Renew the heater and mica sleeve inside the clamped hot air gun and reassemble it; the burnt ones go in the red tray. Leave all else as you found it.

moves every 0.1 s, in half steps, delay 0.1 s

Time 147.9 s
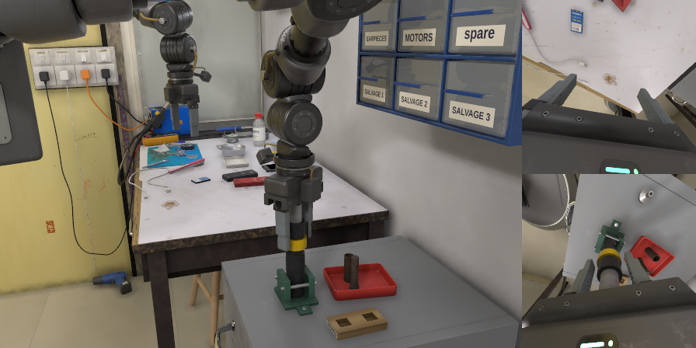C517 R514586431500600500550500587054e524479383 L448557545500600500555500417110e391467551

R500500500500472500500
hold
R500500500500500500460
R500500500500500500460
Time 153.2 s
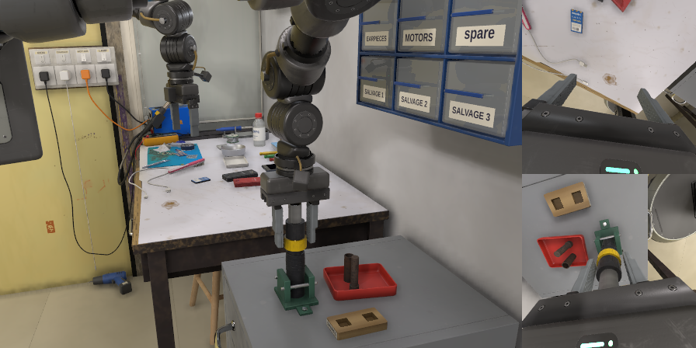C517 R514586431500600500411500455049e524479383 L448557545500600500555500417110e391467551

R500498500502384501500e501500498
R498500499502384501500
R501500498500386500500
R500500500500410500500
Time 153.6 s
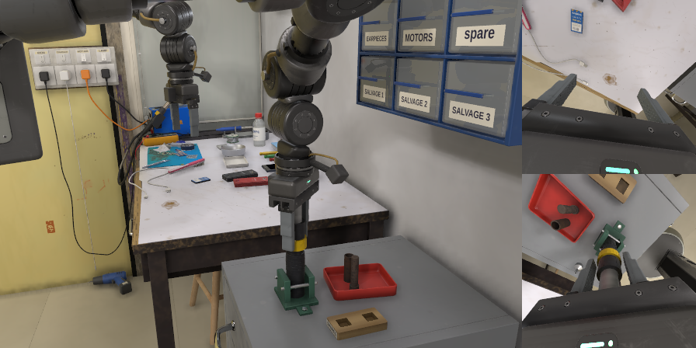C517 R514586431500600500481500402049e523478384 L448557545500600500555500417110e391467551

R500500500500452500500
R500498500
hold
R500500500500500500460
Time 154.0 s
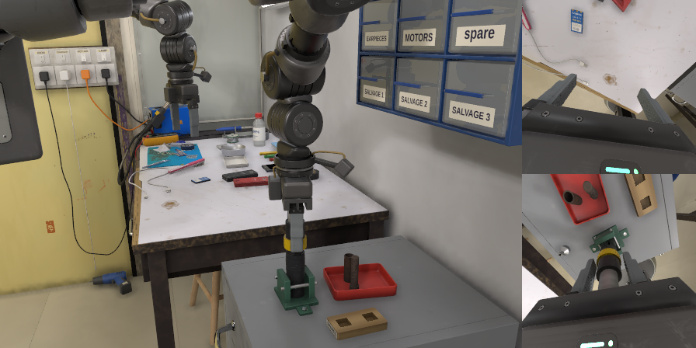C517 R514586431500600500502500400049e523476385 L448557545500600500555500417110e391467551

R500500500500500500460
R500500500500500500460
R500500500500500500490
R500500500500524500490
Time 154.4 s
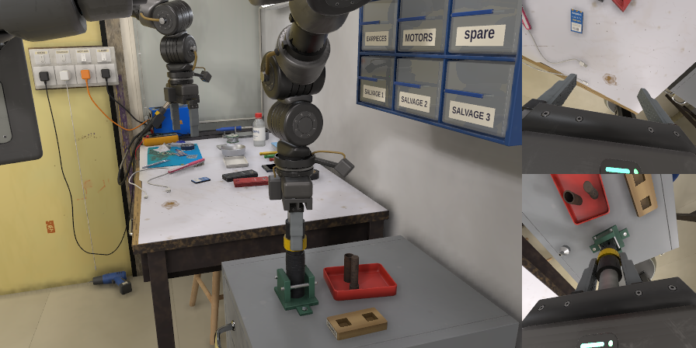C517 R514586431500600500503500400038e523477385 L448557545500600500555500417110e391467551

R500500500500568500490
R500500500500602500500
R500500500500612500500
R500500500500614500500
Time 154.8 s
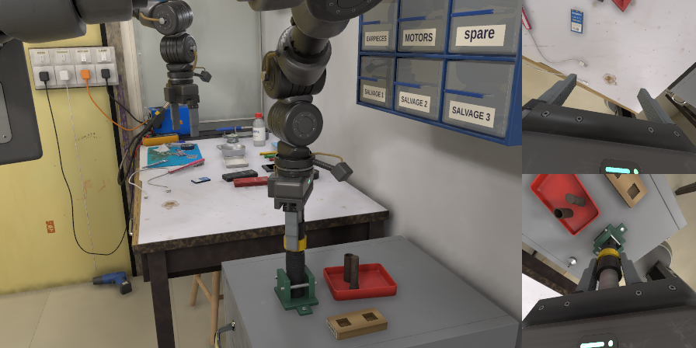C517 R514586431500600500454500411038e524480382 L448557545500600500555500417110e391467551

R500500500500616500500
R500500500500616500500
R500500500500616500500e504518491
R500500500500616500500
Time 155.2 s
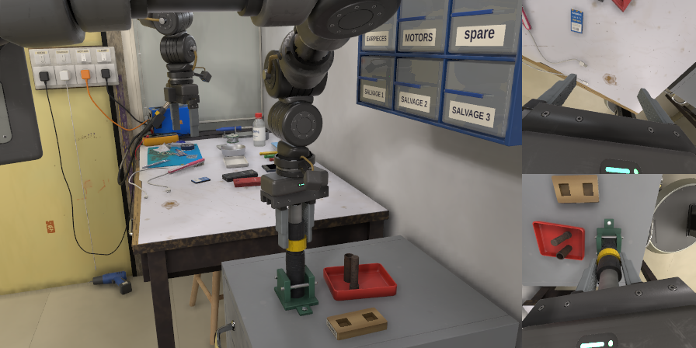C517 R514586431500600500404500471038e525485380 L448557545500600500555500417110e391467551

R500500500500614500500
R500500500500616500500
R500500500500616500500
R500500500499614502500
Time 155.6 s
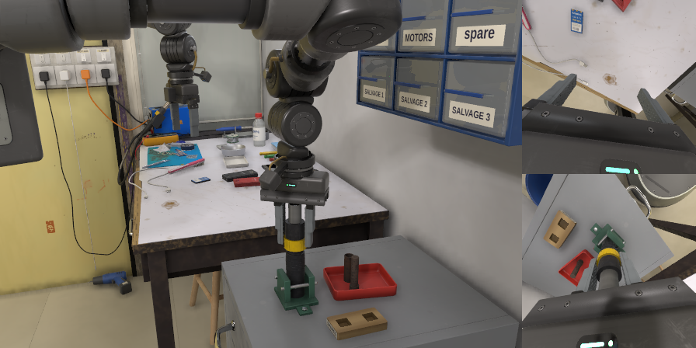C517 R514586431500600500413500550038e525490378 L448557545500600500555500417110e391467551

R500500500499614502500e500514494
R500500500500614500500
R498500499500614500500e500502500
R500500500500614500500e500498500
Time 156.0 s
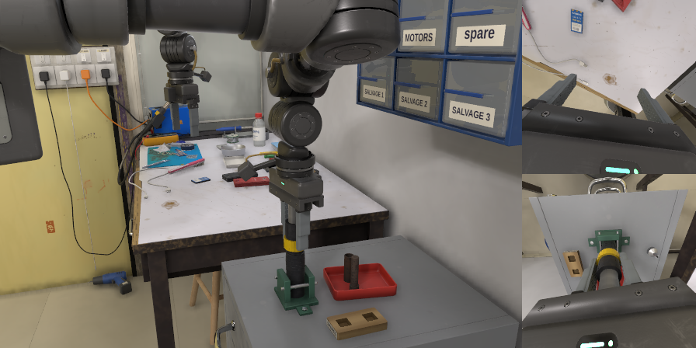C517 R514586431500600500476500597038e525492377 L448557545500600500555500417110e391467551

R500500500500614500500
R500500500500616500500e500502500
R500500500500616500500e500496500
R500500500500614500500
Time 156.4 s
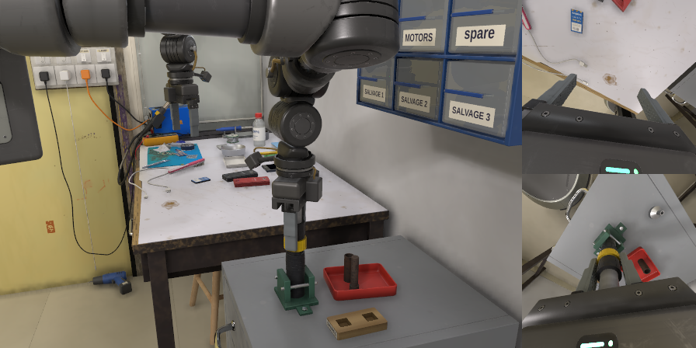C517 R514586431500600500553500585038e525492377 L448557545500600500555500417110e391467551

R500500500500614500500e500496500
R500500500500616500500
R500500500500616500500e500502500
R500498500500616500500e501496498
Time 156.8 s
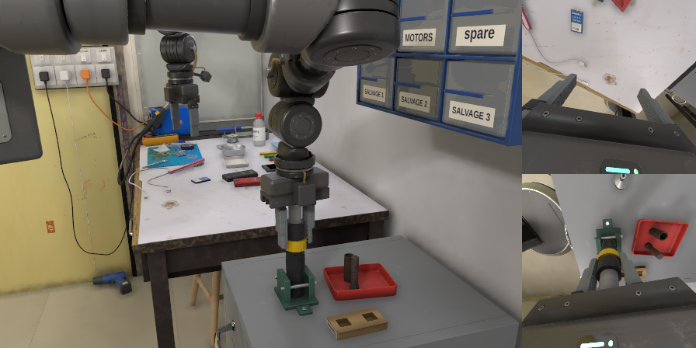C517 R514586431500600500598500520038e525493377 L448557545500600500555500417110e391467551

R500498500500616500500
R500498500500616500500e500510494
R500498500500616500500
R500498500500592500500
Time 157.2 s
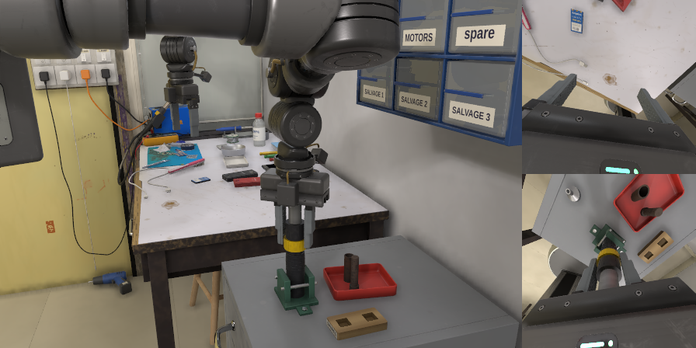C517 R514587431500600500582500443038e525495376 L448557545500600500555500417110e391466551

R500498500500548500500
hold
hold
hold
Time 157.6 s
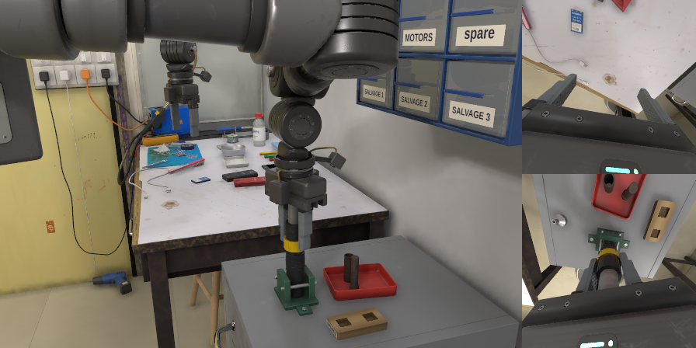C517 R514587431500600500561500421038e525496376 L448557545500600500555500417110e391467551

hold
hold
R500496500
hold
hold
R500496500500500500511
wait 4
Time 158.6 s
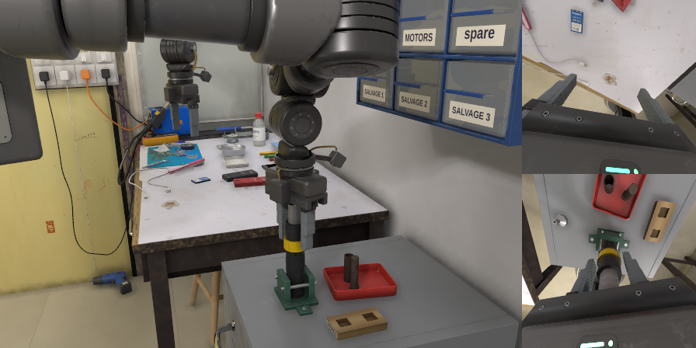C517 R514586431500600500561500420049e525496376 L448557545500600500555500417110e391467551

hold
R498502499500476500500e500488504
R498500499500434500500
R500498500500400500500
R500498500500386500500
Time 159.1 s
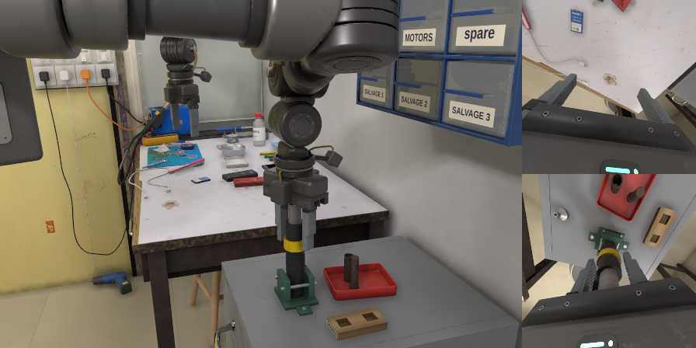C517 R514586431500600500581500441049e525493377 L448557545500600500555500417110e391467551

R500500500500384500500
R501500498500384500500e499476508
R500500500500386500500
R498500499500386500500
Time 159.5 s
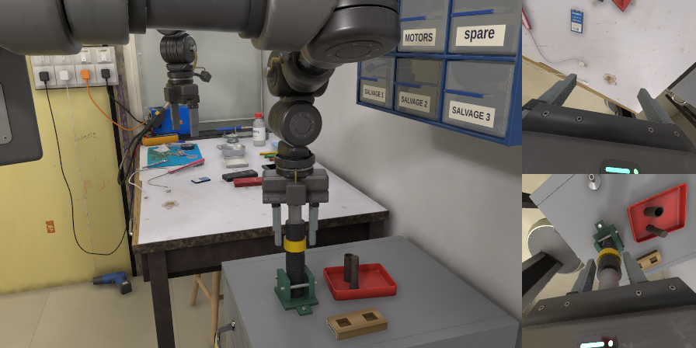C517 R514586431500600500598500518049e525489378 L448557545500600500555500417110e391466551

R500500500500384500500
R500500500500384500500e500478511
R500500500500386500500
R500498500502386501500e496472511
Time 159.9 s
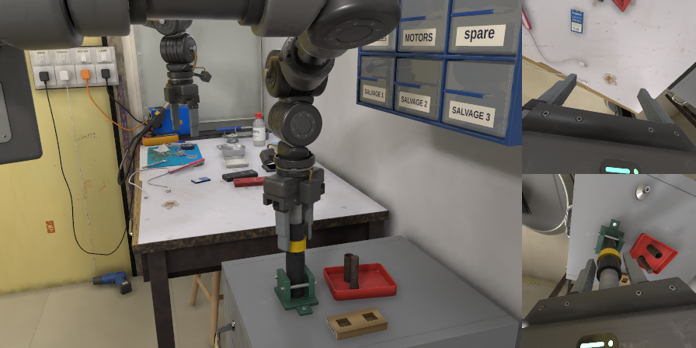C517 R514586431500600500555500584049e525485380 L448557545500600500555500417110e391467551

R500498500502386501500
R501498498500384500500
R498500499500386500500
R500500500500386500500e494476515
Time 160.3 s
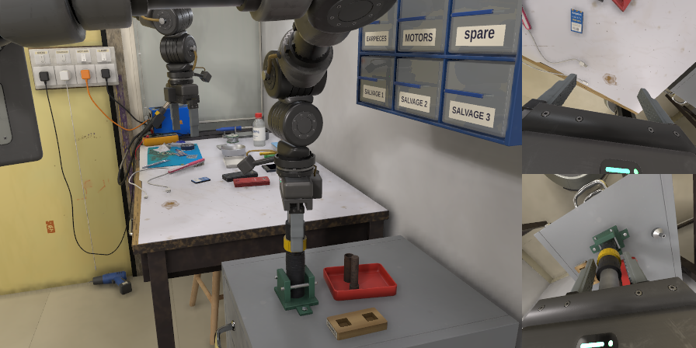C517 R514586431500600500467500595049e524480382 L448557545500600500555500417110e391467551

R500500500500386500500e497488507
R500498500500384500500
R499502497500386500500e501502498
R500500500502386501500e501502496
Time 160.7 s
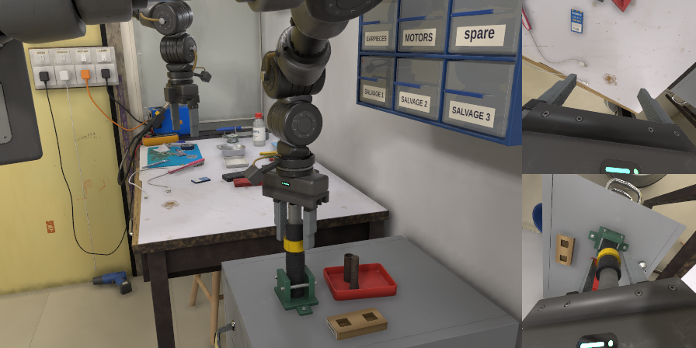C517 R514586431500600499414500551049e523478384 L448557545500600500555500417110e391467551

R500500500502386501500
R500498500500386500500e500502500
R500500500500386500500
R500500500500384500500e501508498
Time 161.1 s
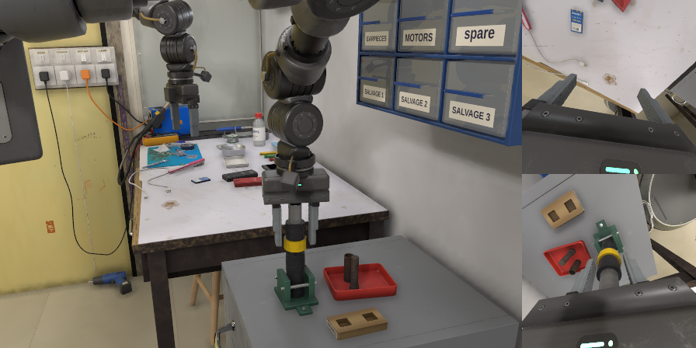C517 R514586431500600500404500473049e523479383 L448557545500600500555500417110e391467551

R500500500500386500500
R500500500500384500500e500500500
R500500500500384500500e501502498
R500498500500386500500
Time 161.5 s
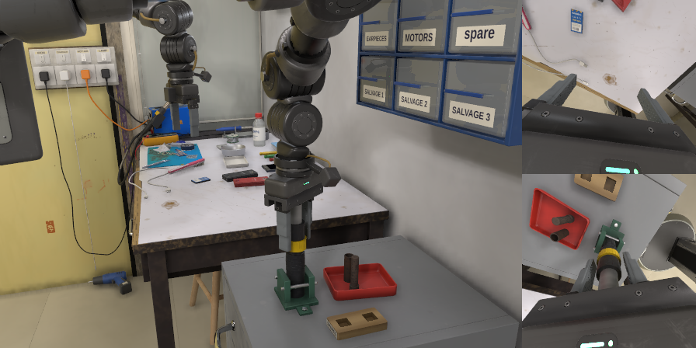C517 R514586431500600500453500412049e523479383 L448557545500600500555500417110e391467551

R501500498500410500500
R500500500500452500500
hold
R500498500
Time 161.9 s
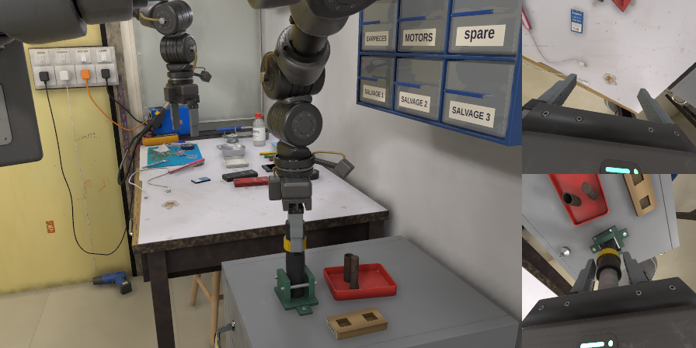C517 R514586431500600500503500400049e523478384 L448557545500600500555500417110e391467551

R501498498500502500460
R500500500500500500460
R500500500500500500460
R500500500500500500461
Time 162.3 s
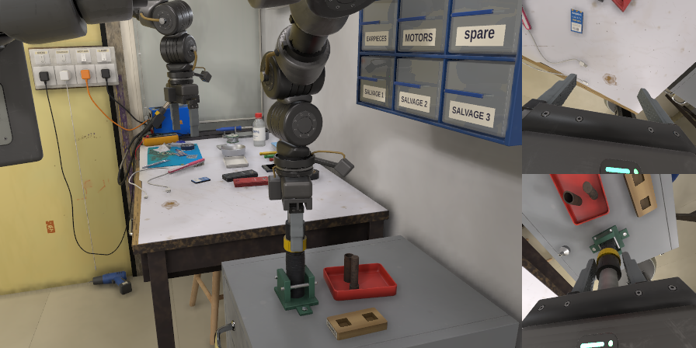C517 R514586431500600500502500400038e523477384 L448557545500600500555500417110e391467551

hold
hold
R500500500500524500500
R500500500500568500500
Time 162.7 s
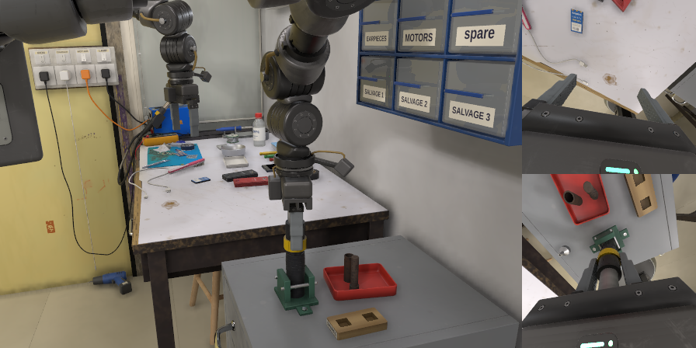C517 R514586431500600500497500400038e523478384 L448557545500600500555500417110e391467551

R500500500500602500500
R500500500500614500500
R500500500500614500500
R500500500500614500500e504520489
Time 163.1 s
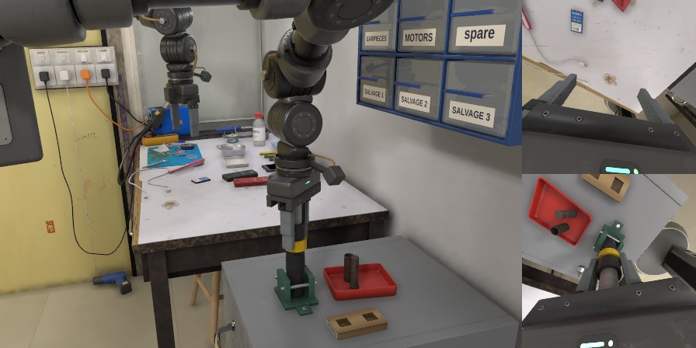C517 R514586431500600500430500429038e524483381 L448557545500600500555500417110e391467551

R500500500500614500500
R500500500500614500500
R500500500500614500500
R500500500500616500500
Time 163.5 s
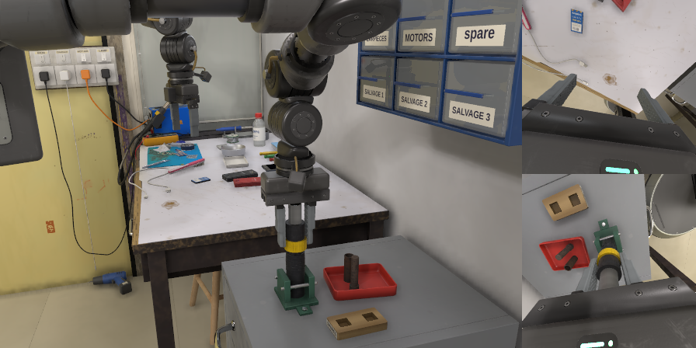C517 R514586431500600500400500500038e525487379 L448557545500600500555500417110e391467551

R500500500500616500500e501514492
R500500500500616500500
R500500500500616500500
R500500500500616500500
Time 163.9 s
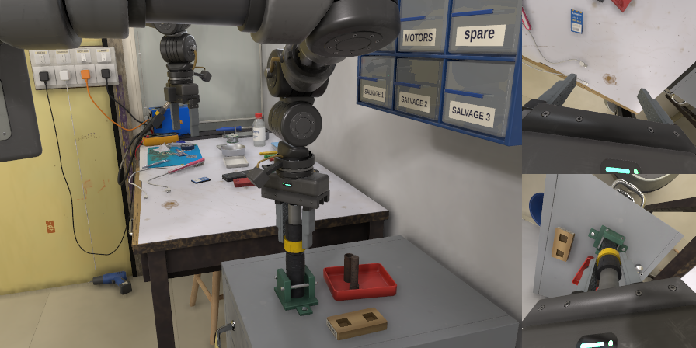C517 R514586431500600500440500580038e525491377 L448557545500600500555500417110e391466551

R500500500500614500500
R500500500500614500500e501498498
R500500500500614500500
R500500500500614500500e500496504
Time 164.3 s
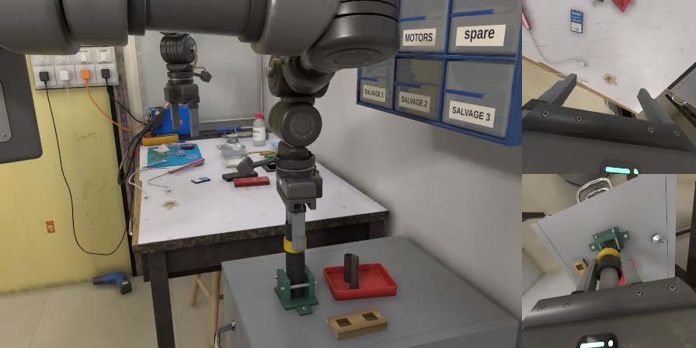C517 R514586431500600500505500600038e525493377 L448557545500600500555500417110e391467551

R500500500500616500500e500494500
R500500500500616500500
R500500500500616500500e499504502
R500500500500614500500e500496500
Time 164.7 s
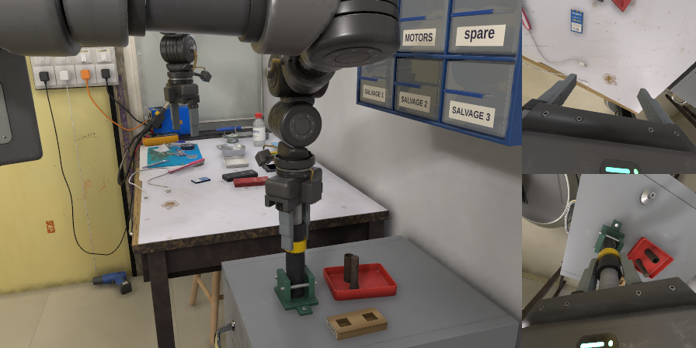C517 R514586431500600500576500565038e525493377 L448557545500600500555500417110e391467551

R500500500500614500500
R500500500500614500500e500502500
R500500500500616500500e500496500
R500500500500616500500
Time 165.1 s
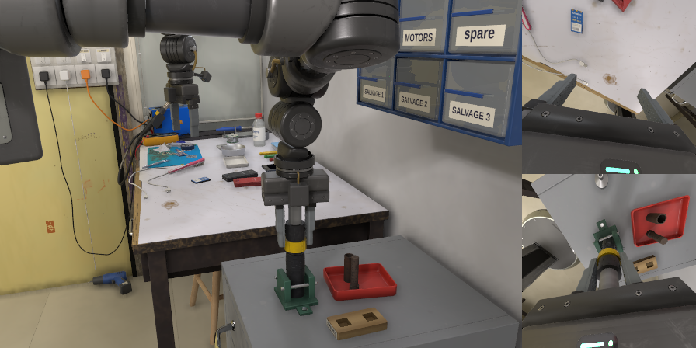C517 R514586431500600500598500480038e525493377 L448557545500600500555500417110e391467551

R500500500500616500500
R500500500500616500500e500514496
R500500500500590500500e500498500
R500500500500548500500
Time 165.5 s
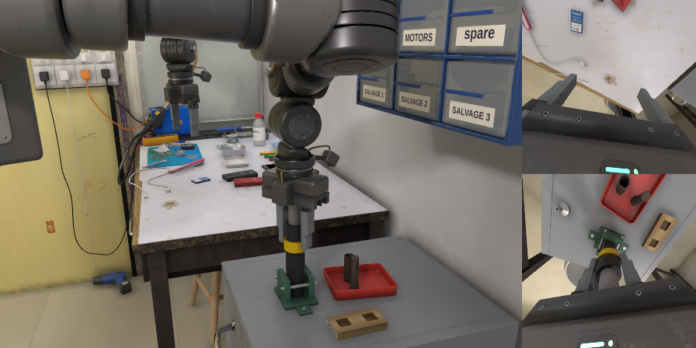C517 R514587431500600500562500422038e525495376 L448557545500600500555500417110e391467551

hold
hold
hold
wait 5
R500502500500500500511
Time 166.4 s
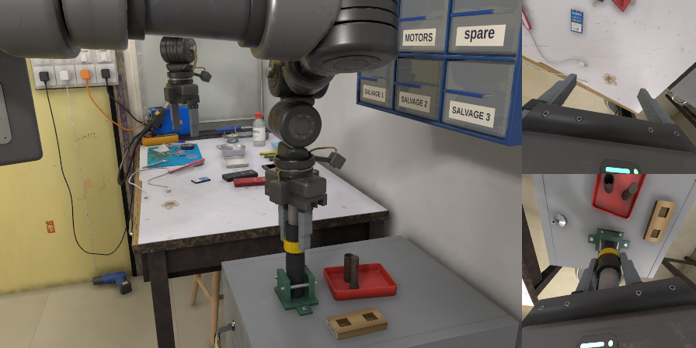C517 R514587431500600500561500421038e525494376 L448557545500600500555500417110e391467551

hold
hold
hold
R500498500500476500500
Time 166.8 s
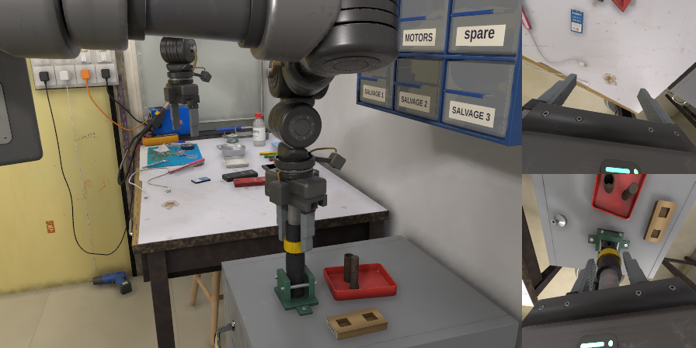C517 R514587431500600500562500421049e525495376 L448557545500600500555500417110e391467551

R498498499500434500500
R498500499500400500500e500482506
R500500500500388500500
R500500500500386500500
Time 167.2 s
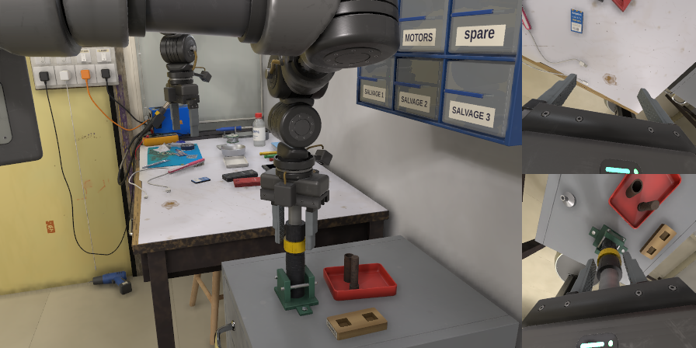C517 R514587431500600500595500468049e525492377 L448557545500600500555500417110e391467551

R500500500500384500500e499476508 Le500498500
R498500499500386500500
R500498500500384500500
R500500500500386500500
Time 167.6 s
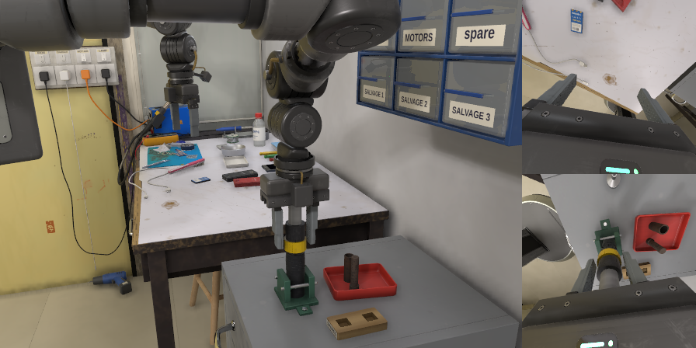C517 R514587431500600500589500546049e525487379 L448557545500600500555500417110e391466551

R503500499500384500500e498474510
R501498498500384500500
R500498500500384500500
R497500501500386500500
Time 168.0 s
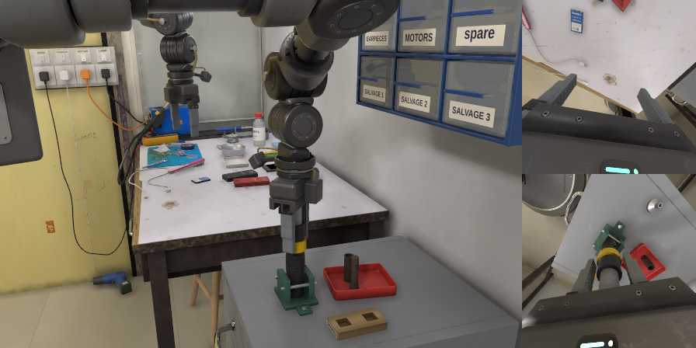C517 R514587431500600500518500598049e524483381 L448557545500600500555500417110e391466551

R500500500500386500500e494476515
R501500498500384500500
R500498500500384500500e499490504
R498500499500386500500
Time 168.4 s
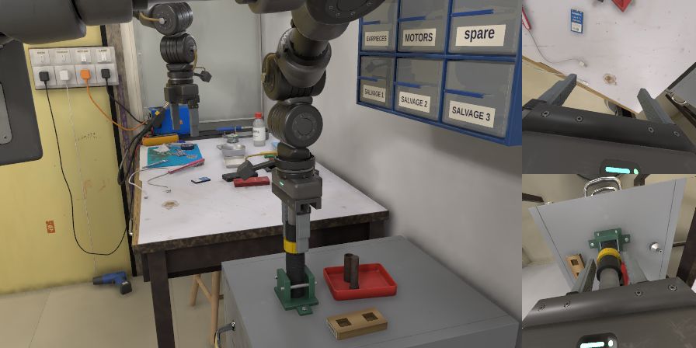C517 R514587431500600500441500581049e523479384 L448557545500600500555500417110e391466551

R500500500502386501500e502502494
R500500500500386500500
R500500500500386500500e500502500
R500500500500384500500e501502498
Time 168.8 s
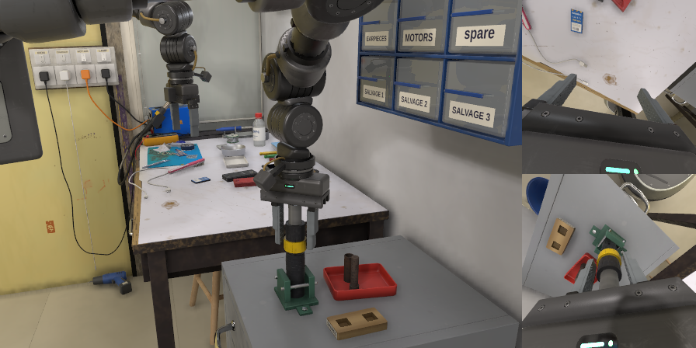C517 R514587431500600500401500514049e523479384 L448557545500600500555500417110e391466551

R501500498500384500500
R500498500500384500500e501502498
R500498500500386500500
R500502500500384500500e501506496
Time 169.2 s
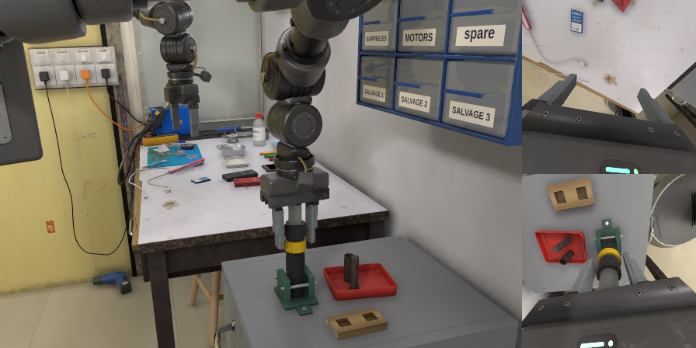C517 R514587431500600500422500438049e523479383 L448557545500600500555500417110e391467551

R500500500500384500500
R498500499500384500500
R500498500500386500500
R500500500500410500500
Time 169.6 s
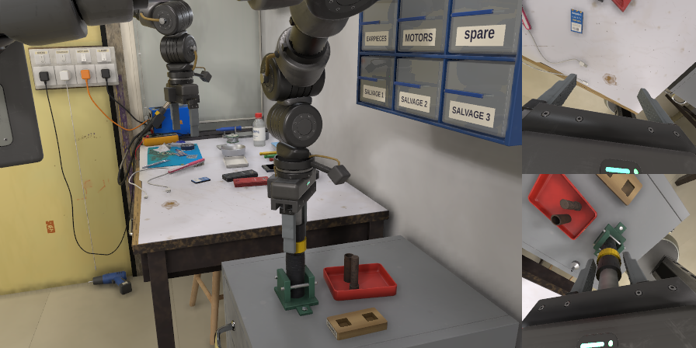C517 R514587431500600500490500400049e523477385 L448557545500600500555500417110e391467551

R500500500500452500500
hold
hold
R500500500500502500460
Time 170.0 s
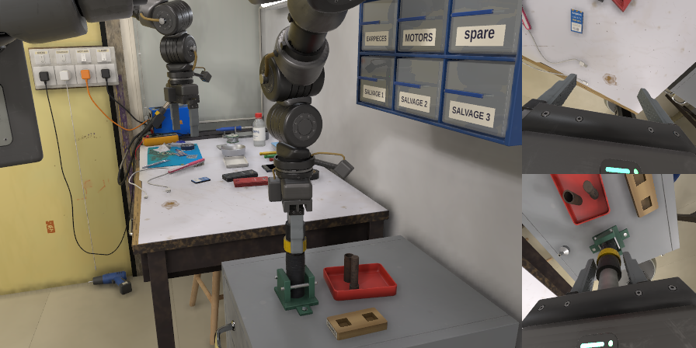C517 R514587431500600500503500400049e522476386 L448557545500600500555500417110e391467551

R500500500500502500460
R500500500500500500460
R500500500500500500490
R500500500500524500490
